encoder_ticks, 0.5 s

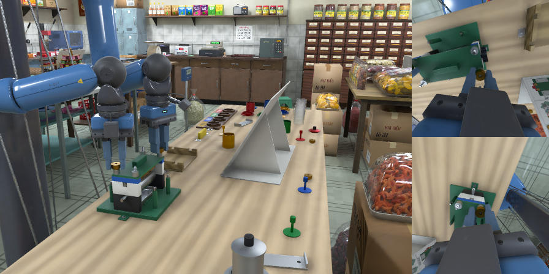R joints -18 -17 122 0 -104 86, 312 -141 956, 0 0 -100, -93 -37 0, 23. L joints -36 0 106 0 -106 -168, 366 9 957, 0 0 -100, 41 91 0, 23. Torso joints 829. Base. Camera 750 -898 1273, -25 93 -28, 96 27 1
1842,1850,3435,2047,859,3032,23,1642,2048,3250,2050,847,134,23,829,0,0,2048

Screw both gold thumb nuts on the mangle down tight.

1841,1851,3436,2047,858,3030,38,1640,2049,3248,2051,848,135,38,829,0,0,2048
